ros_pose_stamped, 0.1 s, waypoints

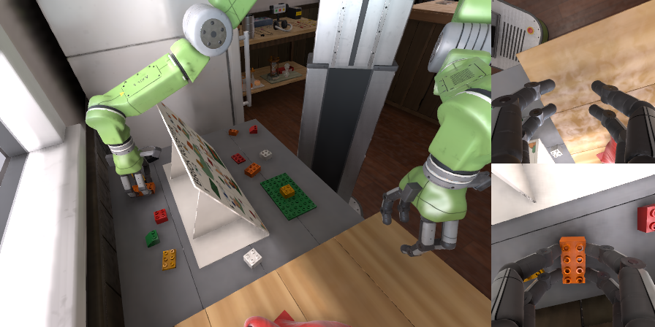R 379 -580 33, 0 0 -100, 90 44 0, 25, tips 18 -20 145, 18 21 145, -18 21 145, -18 -20 146. L 465 89 141, 0 0 -100, 94 34 0, 46, tips 18 31 146, 18 -31 147, -18 -31 147, -18 30 147. Base. Camera 785 -125 559, -72 -22 -66, -24 97 -5
right_pose: {position: {x: 0.3790, y: -0.5795, z: 0.0330}, orientation: {x: 0.530, y: 0.848, z: 0.002, w: 0.001}}
right_gripper: {position: 0.0248}
right_thumb: {thumb_x: 0.0184, thumb_y: -0.0201, thumb_z: 0.1454}
right_index: {index_x: 0.0184, index_y: 0.0207, index_z: 0.1455}
right_middle: {middle_x: -0.0184, middle_y: 0.0206, middle_z: 0.1455}
right_ring: {ring_x: -0.0184, ring_y: -0.0202, ring_z: 0.1456}
left_pose: {position: {x: 0.4647, y: 0.0891, z: 0.1406}, orientation: {x: 0.573, y: 0.820, z: 0.001, w: 0.001}}
left_gripper: {position: 0.0457}
left_thumb: {thumb_x: 0.0183, thumb_y: 0.0306, thumb_z: 0.1463}
left_index: {index_x: 0.0184, index_y: -0.0311, index_z: 0.1466}
left_middle: {middle_x: -0.0184, middle_y: -0.0305, middle_z: 0.1466}
left_ring: {ring_x: -0.0184, ring_y: 0.0304, ring_z: 0.1466}
base: {forward: 0.0000, left: 0.0000, turn_left: 0.000}

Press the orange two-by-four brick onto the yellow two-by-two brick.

right_pose: {position: {x: 0.3791, y: -0.5784, z: 0.0708}, orientation: {x: 0.529, y: 0.848, z: 0.003, w: 0.001}}
right_gripper: {position: 0.0101}
right_thumb: {thumb_x: 0.0184, thumb_y: 0.0080, thumb_z: 0.1310}
right_index: {index_x: 0.0184, index_y: -0.0192, index_z: 0.1231}
right_middle: {middle_x: -0.0184, middle_y: -0.0192, middle_z: 0.1231}
right_ring: {ring_x: -0.0184, ring_y: 0.0193, ring_z: 0.1224}
left_pose: {position: {x: 0.4644, y: 0.0894, z: 0.1407}, orientation: {x: 0.573, y: 0.820, z: 0.000, w: 0.003}}
left_thumb: {thumb_x: 0.0183, thumb_y: 0.0309, thumb_z: 0.1463}
left_index: {index_x: 0.0184, index_y: -0.0316, index_z: 0.1466}
left_middle: {middle_x: -0.0184, middle_y: -0.0309, middle_z: 0.1467}
left_ring: {ring_x: -0.0184, ring_y: 0.0290, ring_z: 0.1461}
base: {forward: 0.0000, left: 0.0001, turn_left: 0.000}
